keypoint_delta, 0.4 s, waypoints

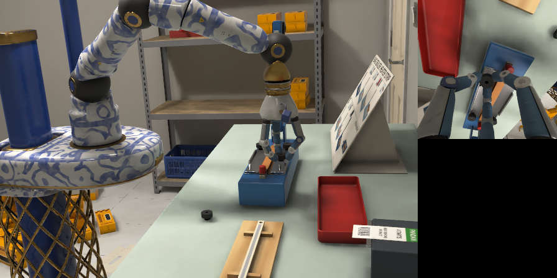R 145 382 1147, 0 100 0, -89 0 45, 21, tips 0 -20 146, 16 8 146, -16 9 146. Base. Camera 1367, -2 28 96, 100 7 0

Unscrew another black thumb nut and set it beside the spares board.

R505497453468500495531500509t500510496i492493496m508492495 B500500500
